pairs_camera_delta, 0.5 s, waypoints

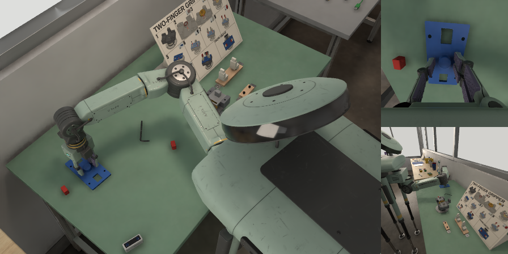R -354 132 1330, 0 60 80, 62 -63 47, 41. Base. Camera 1173, 0 -60 -80

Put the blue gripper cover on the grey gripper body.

position x=+1 y=+0 z=+0 rotation rx=+0.2 ry=+0.1 rz=-0.2 grip=-29 | base forward=-1 left=-1 turn_left=+0.0
